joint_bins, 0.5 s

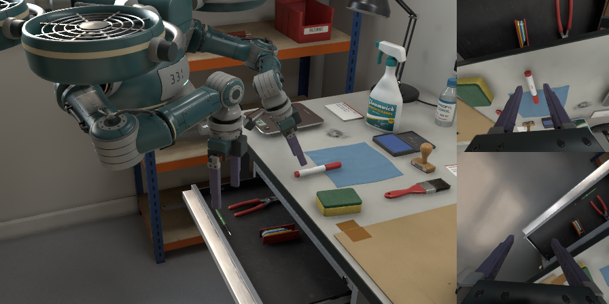R joints 80 40 -75 109 -94 101 -113, 325 -144 312, 0 0 -100, 0 100 0, 80. L joints 66 37 -79 110 48 -100 106, 380 181 242, 31 25 -92, -62 78 0, 44. Torso joints 504. Camera 708 -933 895, -38 79 -49, 91 43 -1

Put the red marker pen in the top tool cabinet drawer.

128 128 128 128 128 128 128 255 130 118 130 106 125 126 130 140 128
